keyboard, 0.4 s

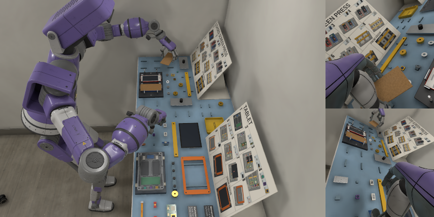R -31 990 796, -1 100 1, 47 0 88, 36, tips 15 11 112, 15 82 114, 6 43 74, -10 40 66. L 38 1017 1366, 0 100 1, -91 0 42, 54, tips 15 -11 124, 24 -79 125, 6 -79 125, -10 -43 56. Base. Camera 1112, 0 74 68, 100 0 0

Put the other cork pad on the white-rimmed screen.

L> a28 s69 k1 e27 x15
